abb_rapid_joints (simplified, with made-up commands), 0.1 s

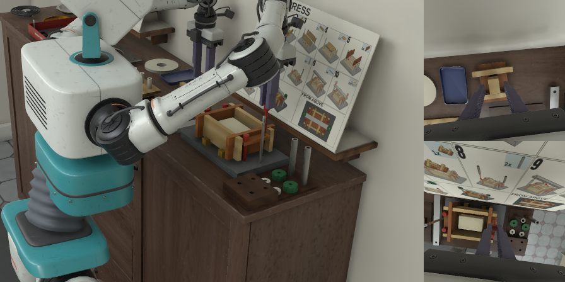R joints 125 20 -106 76 -58 96 -133, 493 -108 176, 0 0 -100, 9 -100 0, 14. L joints 103 46 -96 68 -83 97 -149, 557 355 58, 0 0 -100, 15 -99 0, 50. Torso joints 355. Base. Camera -438 -1458 913, 44 77 -46, 88 -48 5
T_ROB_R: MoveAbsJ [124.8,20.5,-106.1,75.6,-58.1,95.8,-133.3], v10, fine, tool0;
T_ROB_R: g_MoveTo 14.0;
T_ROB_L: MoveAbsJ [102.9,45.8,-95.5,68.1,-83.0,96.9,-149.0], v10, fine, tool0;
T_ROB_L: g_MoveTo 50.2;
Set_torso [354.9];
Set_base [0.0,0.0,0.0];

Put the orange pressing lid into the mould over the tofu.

T_ROB_R: MoveAbsJ [124.4,21.0,-106.3,76.7,-58.4,95.1,-132.9], v50, fine, tool0;
T_ROB_R: g_MoveTo 0.0;
T_ROB_L: MoveAbsJ [100.9,46.7,-95.9,70.0,-84.1,94.4,-148.1], v150, fine, tool0;
T_ROB_L: g_MoveTo 10.2;
Set_base [-0.2,0.1,0.0];
